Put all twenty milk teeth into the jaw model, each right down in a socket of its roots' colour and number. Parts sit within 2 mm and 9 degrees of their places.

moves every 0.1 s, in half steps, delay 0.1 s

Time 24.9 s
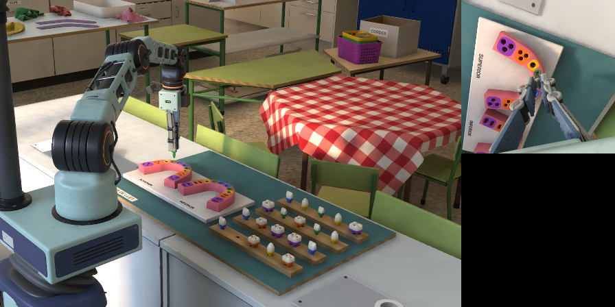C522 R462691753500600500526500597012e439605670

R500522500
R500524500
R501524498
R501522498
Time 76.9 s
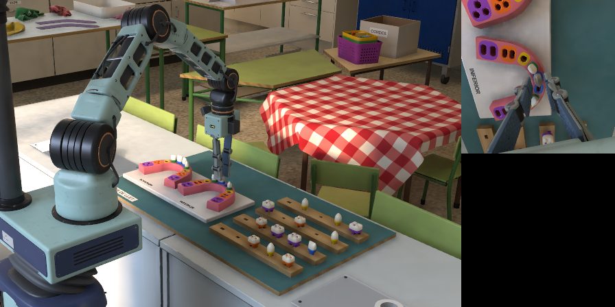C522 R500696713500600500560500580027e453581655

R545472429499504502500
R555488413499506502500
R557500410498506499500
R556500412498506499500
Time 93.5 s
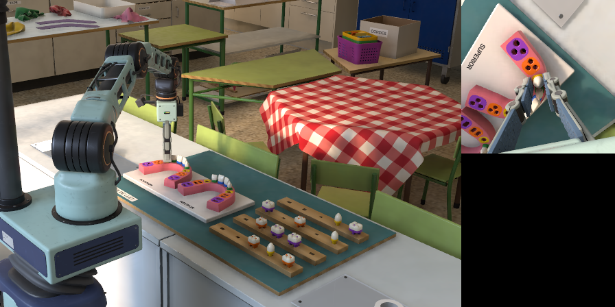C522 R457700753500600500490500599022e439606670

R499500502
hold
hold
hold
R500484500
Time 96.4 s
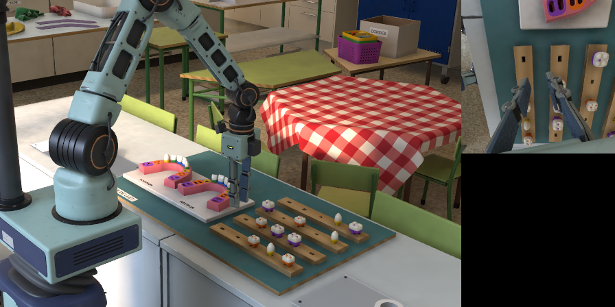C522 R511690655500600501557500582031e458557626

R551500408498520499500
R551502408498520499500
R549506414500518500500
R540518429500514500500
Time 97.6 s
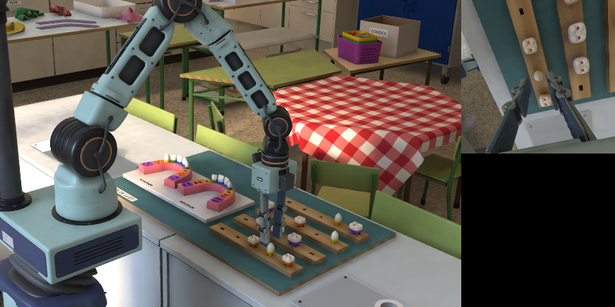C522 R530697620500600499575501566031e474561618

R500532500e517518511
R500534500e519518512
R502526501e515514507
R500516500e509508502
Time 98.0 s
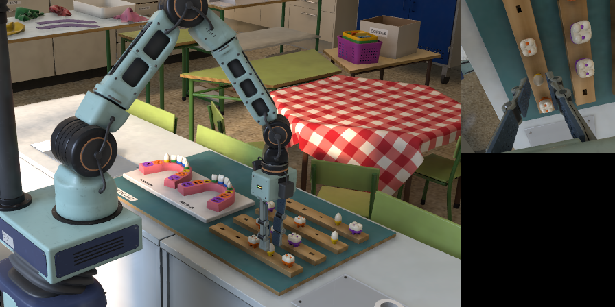C522 R530703621500600499576501565031e477563620

R500508500501500498479e504504501
R500504500
R500504500500500500500
hold
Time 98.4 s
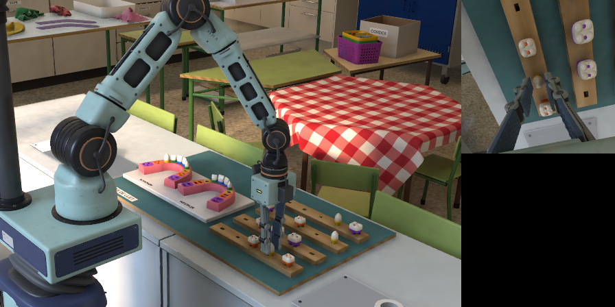C522 R531705621500600500576500565024e478565620

hold
hold
hold
R500484500500500500504
R499464502
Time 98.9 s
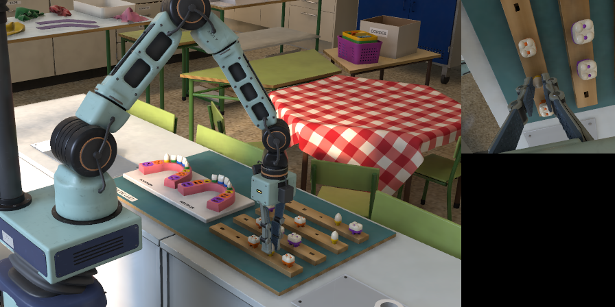C522 R531705621500600500576500565017e478565620

R497432508500506500500
R492414517500510500500
R480420542500516500500
R466440567499520502500
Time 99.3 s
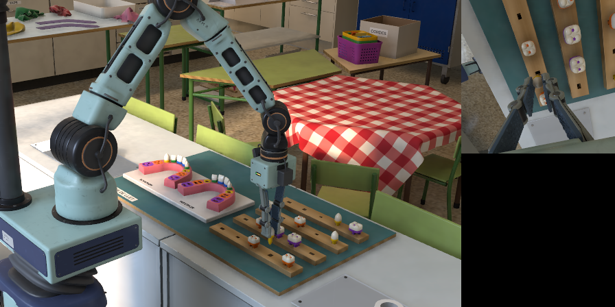C522 R530692622501600500578500562017e470558618

R457468585499524502500
R454490596500524500500e458502538
R451500599500522500500e460506542
R450502600502522501500e464508540
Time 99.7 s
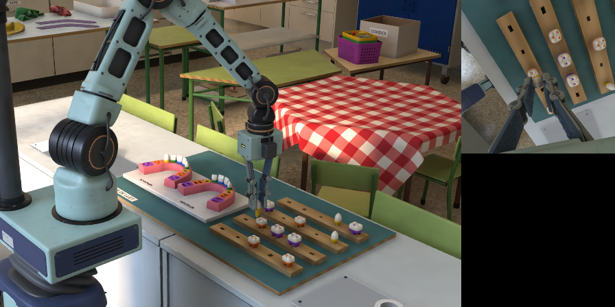C522 R521684639500600499587500549017e458555623

R450500598503524500500
R451502596503524500500
R450500598502522501500
R451500596500522500500
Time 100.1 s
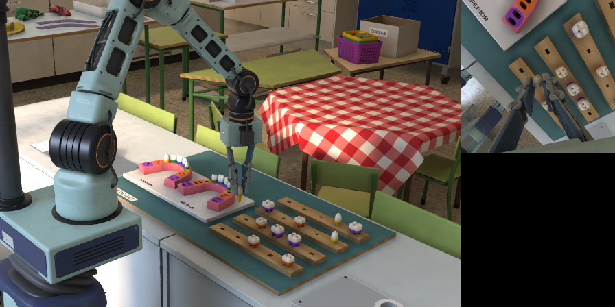C522 R510684661500600500595500532017e450557632

R450500598500524500500
R451502596503524500500e464524543
R451502596503524500500
R451500599501522498500
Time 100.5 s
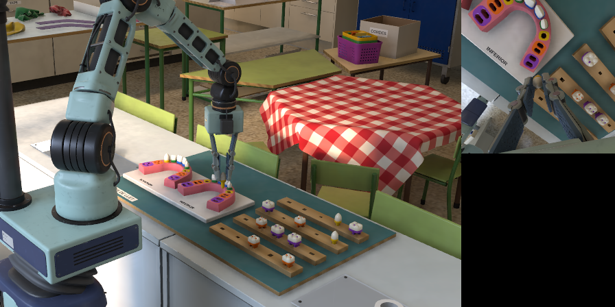C522 R499684682500600499599500516017e443562641

R450500600500522500500
R450502598502524501500
R450502598503524500500
R451500596503522500500e471546541
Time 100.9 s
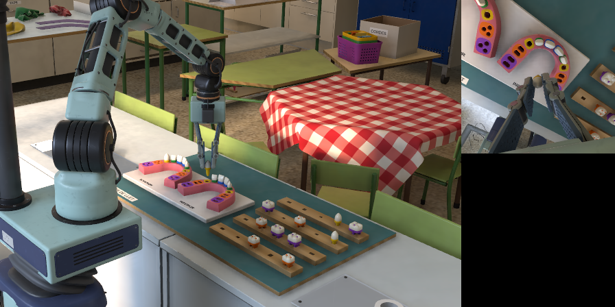C522 R490684701500600499600500500017e436569650

R451500596502522501500
R452502594502522501500
R459504582503516500500
R467508565503510500500
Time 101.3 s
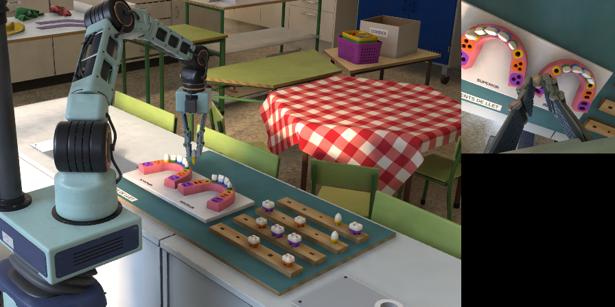C522 R478684724500600499598500481017e431580659

R480510542503506500500
R490512523
R495506509
R499502502
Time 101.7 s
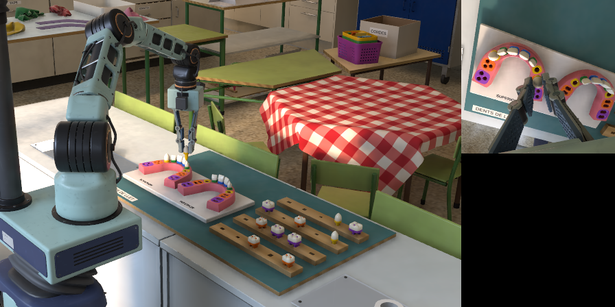C522 R473686735500600500597500476017e430587663

hold
hold
R500516500
R501532498
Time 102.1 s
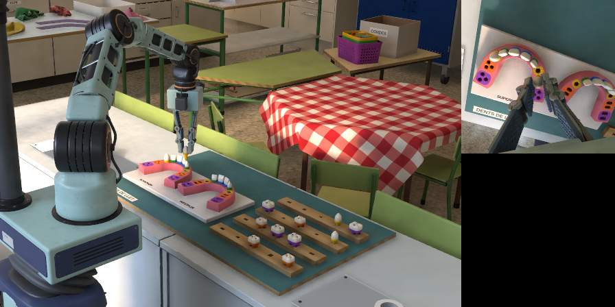C522 R472686735500600500597500476017e430587663

R501538498
R500534500
R500530500
R500526500
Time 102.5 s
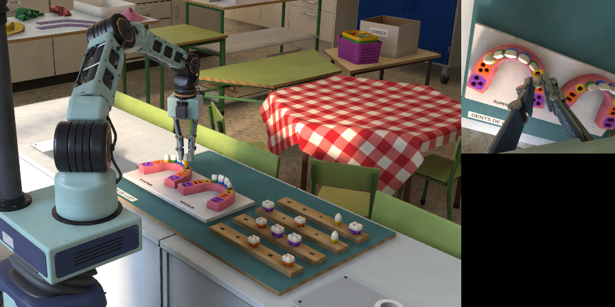C522 R473692735500600500597500476017e431590665

R500524500e497516510
R500522500
R500518500
R500512500
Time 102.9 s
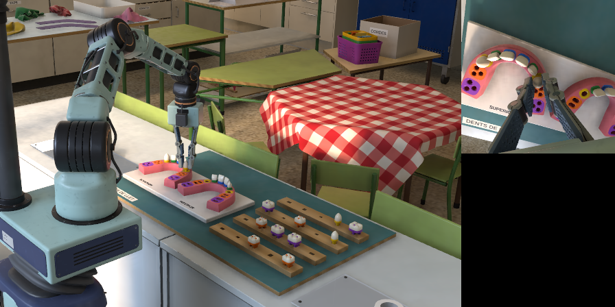C522 R473699735500600500597500476017e431593666

hold
R500504500
hold
hold
R500504500500500500510
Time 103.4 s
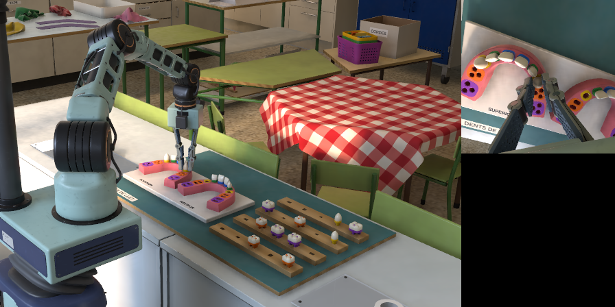C522 R473700735500600500597500476017e431594667

R500504500500500500509
hold
hold
hold
hold
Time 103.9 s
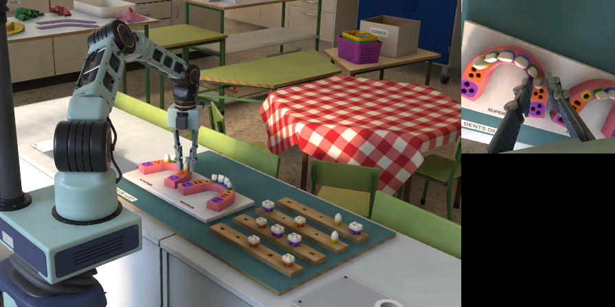C522 R473701735500600500597500476026e431594667

R500484500
R504468498500500500505
R522456484500498500500
R545454469499494502500
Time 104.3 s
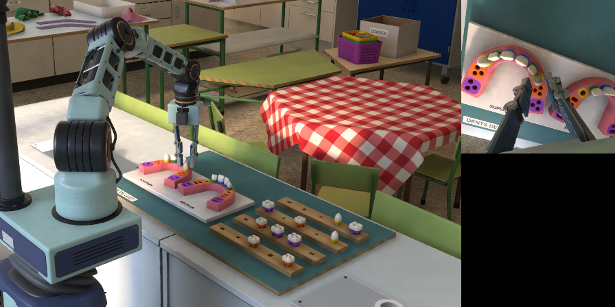C522 R473696734500600500597500476030e431592666

R568470454499486502500
R581490444500480500500
R587500441500476500500e542482485
R587498441498476499500
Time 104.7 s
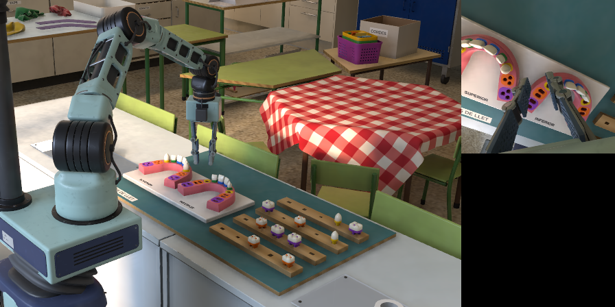C522 R489691724500600500599500488031e438585662

R587500441497476500500
R588500439499476502500
R588500439500476500500
R585500442500476500500
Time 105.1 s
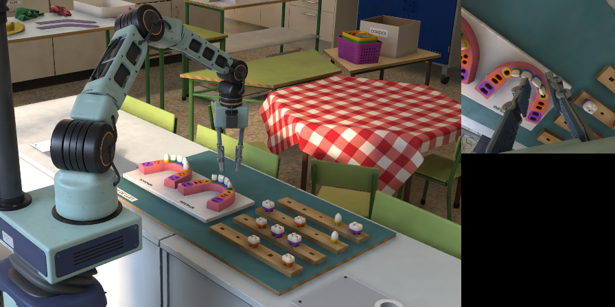C522 R508691711499600500600501506031e449583658

R585500442500476500500e550502481
R589500440498478499500
R588500439498478499500
R587500441500476500500
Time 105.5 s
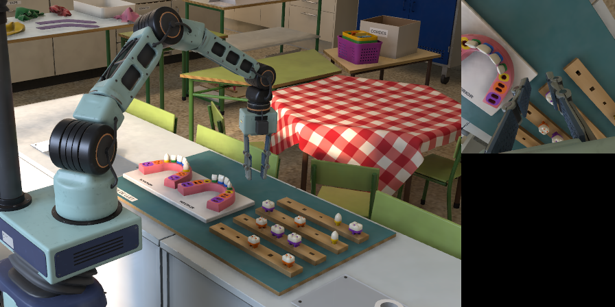C522 R527691698500600500597500524031e461583653

R587500441500476500500
R588500442500476500500
R588502442500476500500
R587502441500476500500e554526473
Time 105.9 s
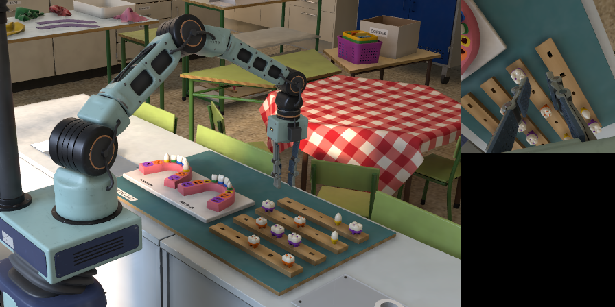C522 R546691685499600500591501541031e474585647

R587500441501476498500
R587500441501476498500
R588502442500478500500
R583508445500478500500
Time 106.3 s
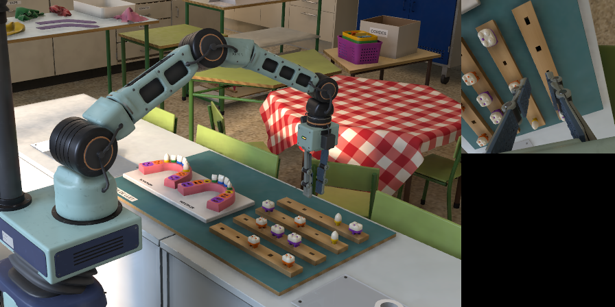C522 R565691671499600500582500557031e487591640

R566520455500484500500
R546530467501490498500
R526530482
R511522493
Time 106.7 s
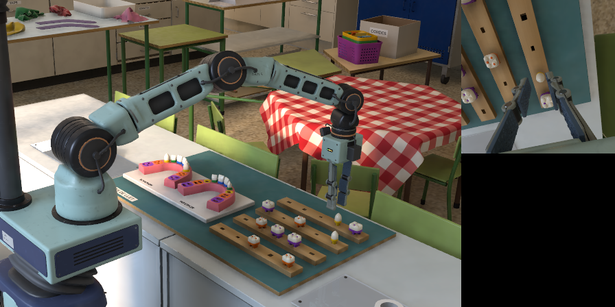C522 R578696662499600500576501566031e498602633

R502512501
hold
hold
hold
hold
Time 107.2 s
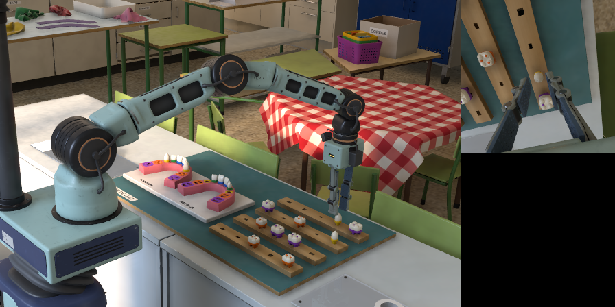C522 R578698662500600500576500565031e499604632

R502514501
R503526500500498500500
R501530498
R500524500
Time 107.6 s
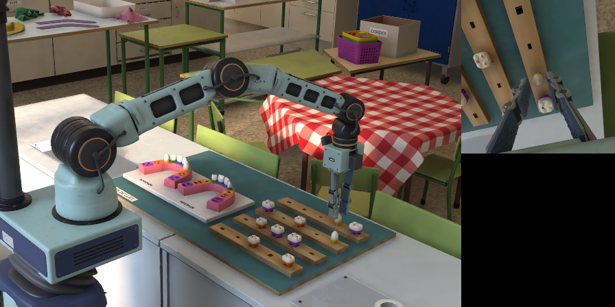C522 R579701662500600500575500566031e500606632

R500516500
R500508500500500500479
R500504500
R500504500
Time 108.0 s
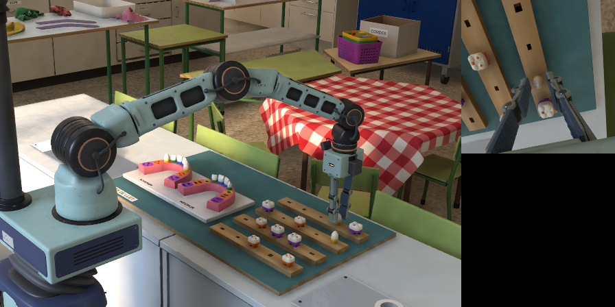C522 R578704662500600500575500566028e500608632

hold
hold
hold
hold
R500484500500500500504
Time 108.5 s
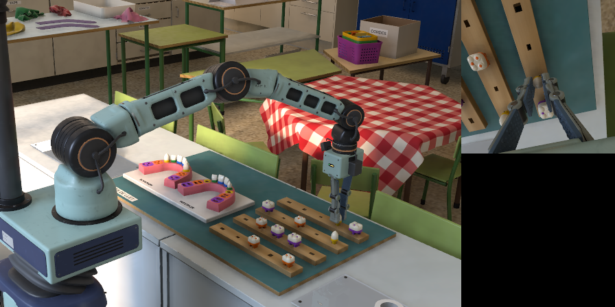C522 R579705662500600500575500566017e500608632

R499464502
R494432505500494500500
R484416511497486500500e475452506
R458422525499480502500e459438517
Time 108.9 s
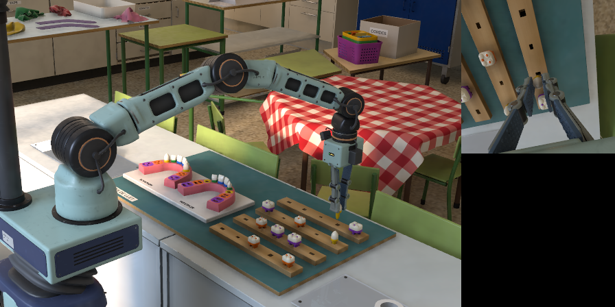C522 R578697663500600500574500567017e499603632

R431444543500476500500
R415472551500472500500
R410490554499472502500
R406500556499472502500
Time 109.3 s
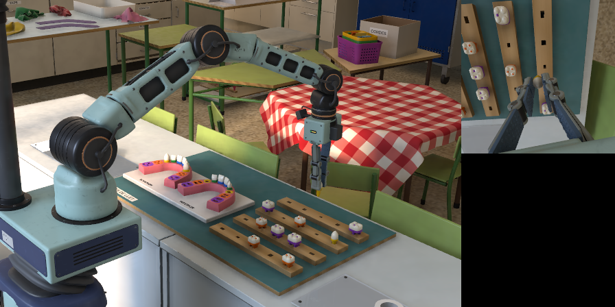C522 R565684671501600500561499579017e488588636

R406500556499472502500
R407500555499472502500
R406500556500472500500e446472521
R407500555500472500500e447476520
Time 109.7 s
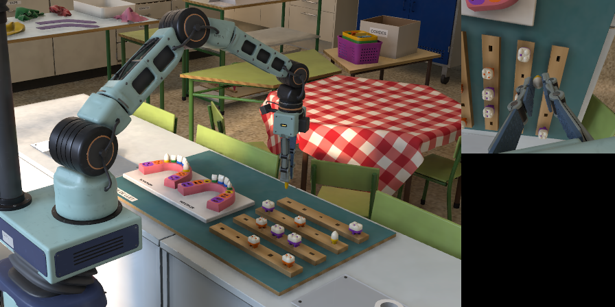C522 R545684683500600500543500590017e476579640

R407498555499472502500e452480516
R409500556500472503500e456482514
R406500556500472503500e456486514
R406500556500472500500
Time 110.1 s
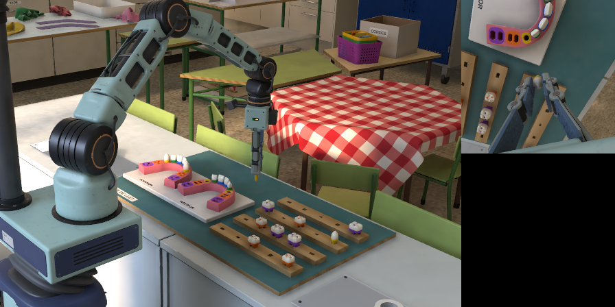C522 R524684695500600500523500597017e465575644

R407500557500472500500
R409500556502474501500
R411500553502474501500
R422502546502480501500
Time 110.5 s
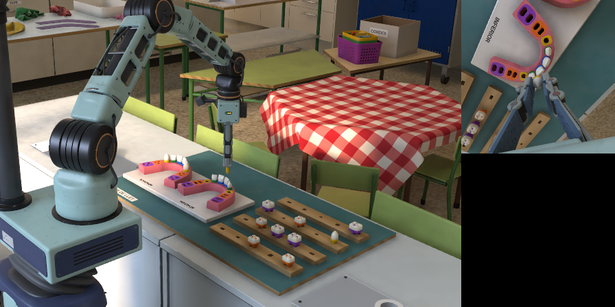C522 R502684709500600500499500600017e456573647

R438506538500486500500
R460510525499492502500
R479512514
R494508505
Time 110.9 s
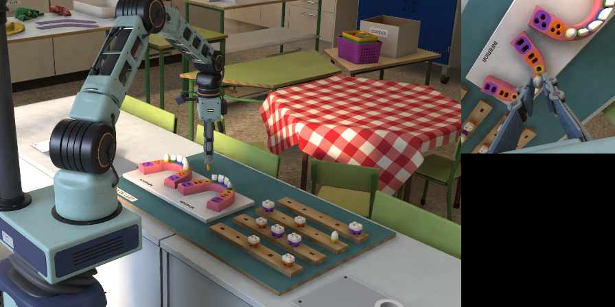C522 R490686716500600499490501599017e451573650

hold
hold
R500500500
R500502500
R501514498e492506507
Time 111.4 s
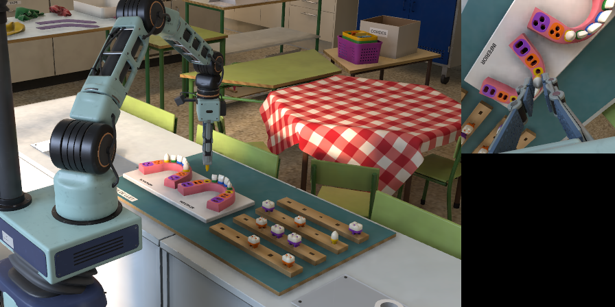C522 R489687716499600500490500599017e451574651

R501526498e494510511
R500532500e501514511
R500532500501500498500
R501532498
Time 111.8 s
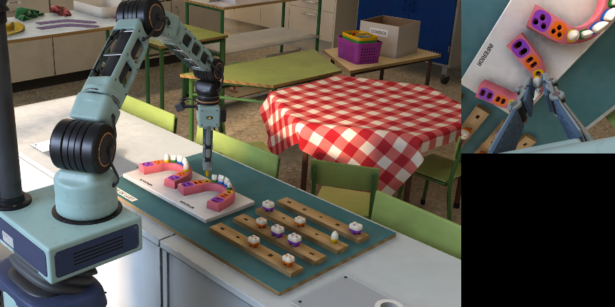C522 R489691716499600500490500599017e451576653

R500528500
R500524500
R500522500
R501518498
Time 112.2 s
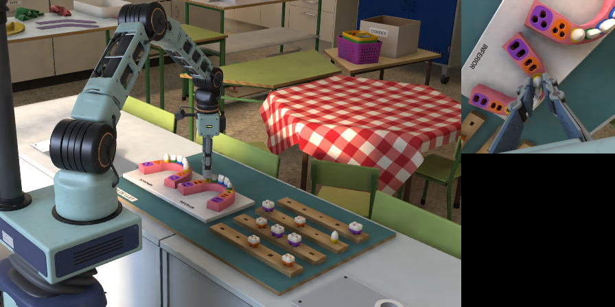C522 R489698716500600500490500599017e451579654

R501512498
hold
R500502500
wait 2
R501502498500500500510
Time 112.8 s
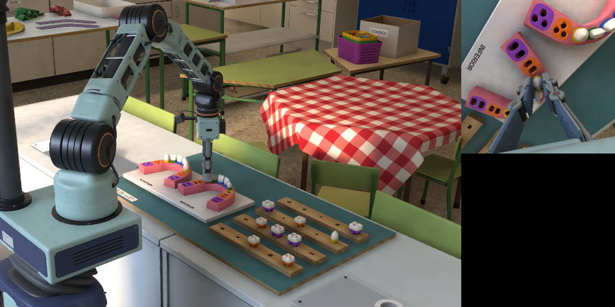C522 R489700716500600500490500599017e452580655

R501502498500500500509
hold
hold
hold
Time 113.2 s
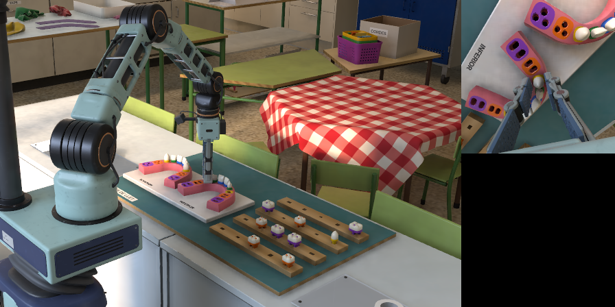C522 R490700716500600500490500599026e452580655

hold
R499484502
R503468500500500500505
R519456485500504500500
R538456464499508502500
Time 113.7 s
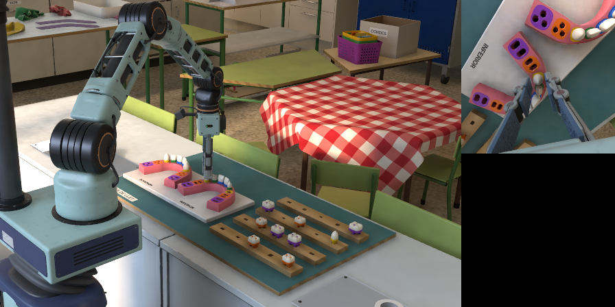C522 R490697716500600500490500599026e452578654

R559470444499516502500
R573488432500522500500
R576498428500526500500e526488477
R575500429500526500500
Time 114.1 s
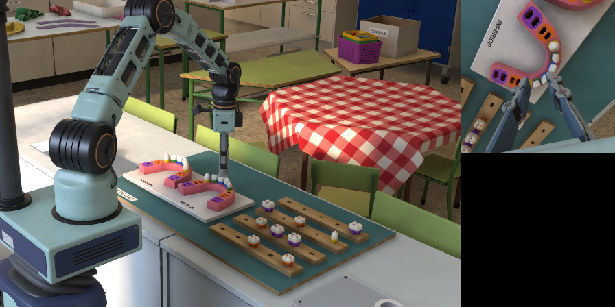C522 R503691703500600500503500600031e456573647

R575500429498526499500
R576500428498526499500
R575500426498526499500
R574500428500526500500
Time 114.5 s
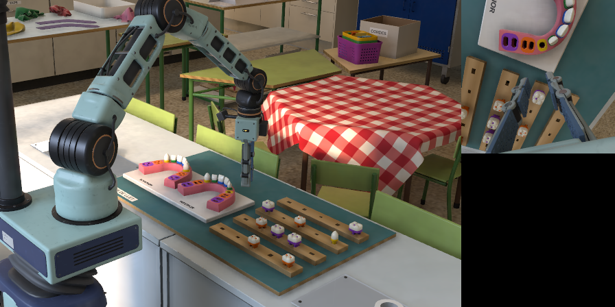C522 R520691687500600500523500597031e463571642

R575500429500526500500e535506481
R578500429500526500500e535510484
R574500431498526499500
R575500429498526499500
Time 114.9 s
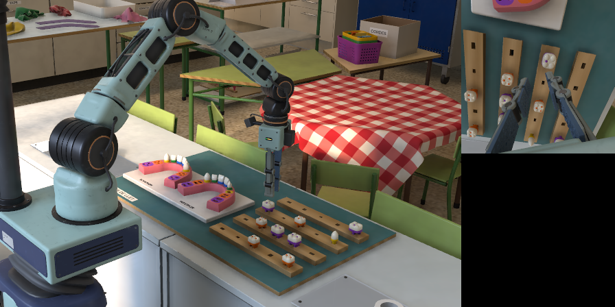C522 R536691672500600500542500591031e471572638

R575500429500526500500
R576500428500526500500
R575500429500524500500
R575500429498526499500e540524481
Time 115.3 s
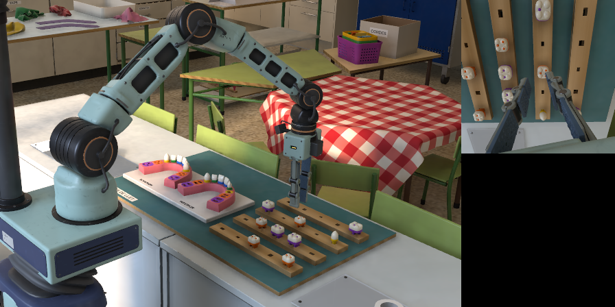C522 R550691658499600500557500582031e480575632

R574504428498526499500e540528481
R569506434501524498500e542532479
R557518446501518498500e538534481
R542528462498512499500e533532487
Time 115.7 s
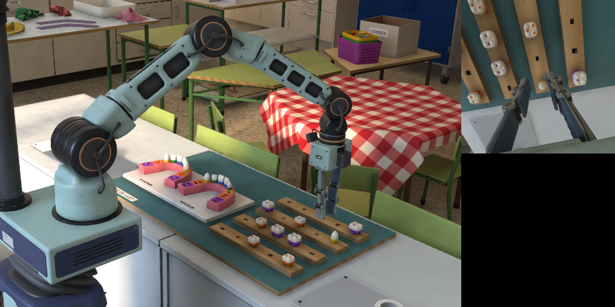C522 R568692641499600500573500569031e490582627

R523530480498506499500e521524493
R509522492e508512499
R501512498
hold
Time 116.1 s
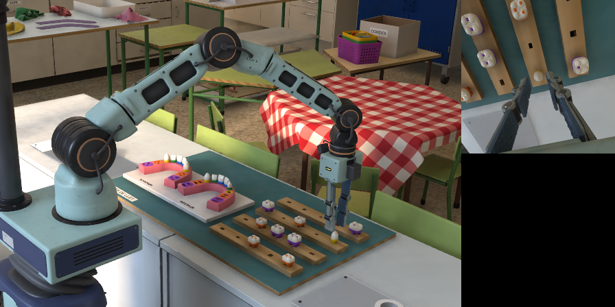C522 R572697637499600500575501566031e495587625

hold
hold
R500514500
R500530500
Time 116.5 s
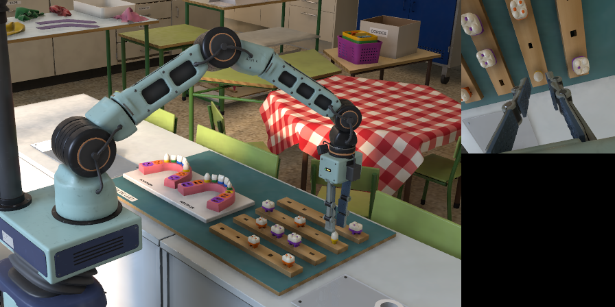C522 R572697637500600500575500566031e495587626

R500534500
R500524500
R500516500
R500510500500500500479
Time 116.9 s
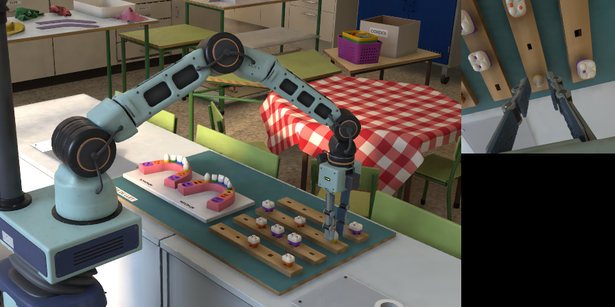C522 R572704637500600500575501566031e497590626

hold
R500502500
hold
hold
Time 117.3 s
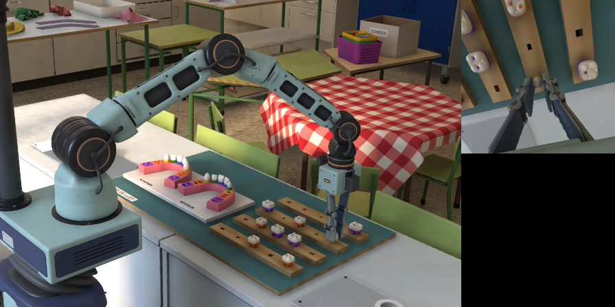C522 R572705637500600500575500566017e497591626

hold
hold
R500486500500500500504
R499466502500502500500
R496434505500508500500
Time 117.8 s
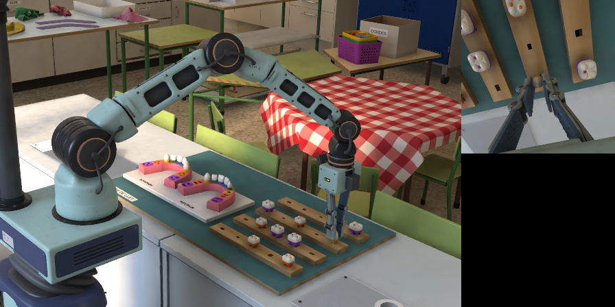C522 R572704637500600500575501566017e497591626

R487414513500516500500
R467420530500524500500e454452517
R444442550500528500500
R430470564499530502500
